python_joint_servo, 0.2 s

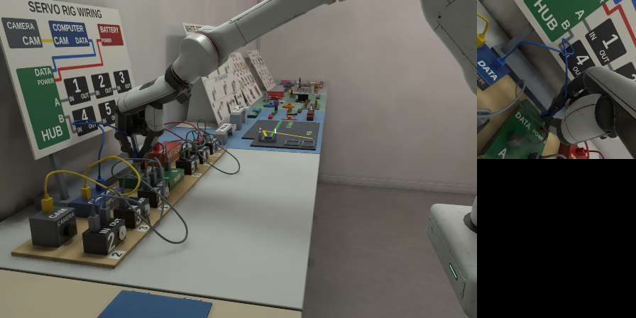R joints 7 33 84 -15 18 -15, 838 -112 87, 17 -27 -95, 98 13 14, 0, tips 33 59 175, 31 87 178, 8 53 98, -14 52 85, -30 52 79. Torso joints 461. Base. Camera 402 775 344, 21 -94 -28, -98 -22 1
arm.servo_j([0.130, 0.579, 1.466, -0.256, 0.312, -0.267])
arm.gripper.move(0.000)
arm.move_thumb(0.033, 0.059, 0.175)
arm.move_index(0.031, 0.087, 0.178)
arm.move_middle(0.008, 0.053, 0.098)
arm.move_ring(-0.014, 0.052, 0.085)
arm.move_little(-0.030, 0.052, 0.079)
torso.move(0.461)
base.move(0.000, 0.000, 0.000)

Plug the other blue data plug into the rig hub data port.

arm.servo_j([0.133, 0.581, 1.464, -0.233, 0.314, -0.287])
arm.move_thumb(0.033, 0.073, 0.170)
arm.move_index(0.030, 0.073, 0.174)
arm.move_ring(-0.014, 0.051, 0.086)
arm.move_little(-0.029, 0.052, 0.079)
